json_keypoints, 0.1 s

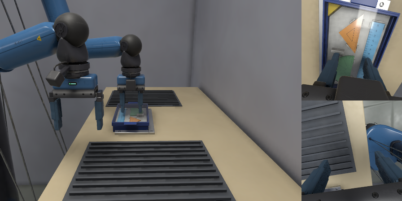R 322 -300 94, 0 0 -100, -100 0 0, 91. L 443 -39 46, 0 0 -100, -100 1 0, 52. Base. Camera 472 -848 317, 5 96 -29, 100 -5 1
{"right": {"points": [321.7, -299.1, 213.8, 377.3, -299.9, 93.8, 265.9, -299.4, 93.9]}, "left": {"points": [443.8, -39.4, 166.0, 407.5, -38.5, 46.1, 479.5, -39.4, 45.9]}, "base": [0.0, 0.0, 0.000]}

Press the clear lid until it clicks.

{"right": {"points": [321.8, -299.4, 213.7, 377.4, -300.1, 93.6, 265.9, -299.6, 93.8]}, "left": {"points": [443.9, -39.7, 158.3, 407.9, -38.7, 38.3, 479.8, -39.6, 38.3]}, "base": [0.1, -0.1, 0.000]}
